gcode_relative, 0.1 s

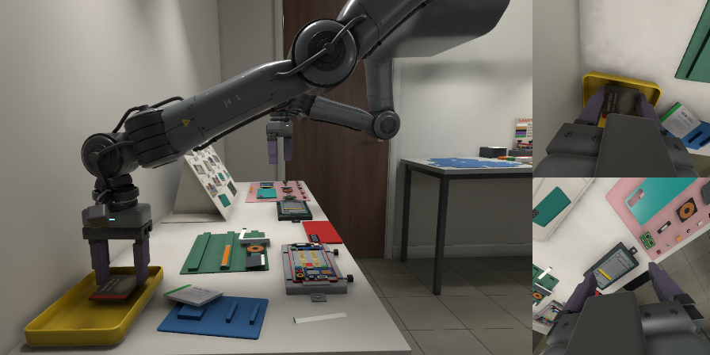R 329 -250 163, 0 0 -100, -50 -87 0, 94. L 630 279 25, 3 0 -100, -100 1 -3, 57. Base. Camera 377 775 273, 0 -99 -17, -100 0 -3

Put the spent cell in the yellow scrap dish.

T2 G91 G1 X0.0 Y0.1 Z-1.7 A0.0 B0.0 C0.0 S72.3
